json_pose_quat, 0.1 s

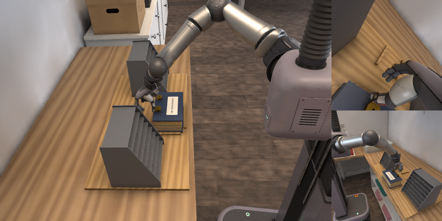R 535 -212 851, -22 2 -97, 97 -10 -23, 38, tips 18 15 105, 20 66 106, 5 66 105, -9 34 55. Base. Camera 291 633 1561, 15 -76 -64, -99 -15 -6
{"arm": {"position": [0.535, -0.212, 0.851], "rotation": [0.084, -0.739, -0.664, 0.077], "gripper": 0.038, "thumb": [0.018, 0.015, 0.105], "index": [0.020, 0.066, 0.106], "middle": [0.005, 0.066, 0.105], "ring": [-0.009, 0.034, 0.055]}, "base": [0.000, 0.000, 0.000]}

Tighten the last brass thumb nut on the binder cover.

{"arm": {"position": [0.520, -0.229, 0.850], "rotation": [0.084, -0.739, -0.664, 0.076], "gripper": 0.037, "thumb": [0.011, 0.016, 0.104]}}
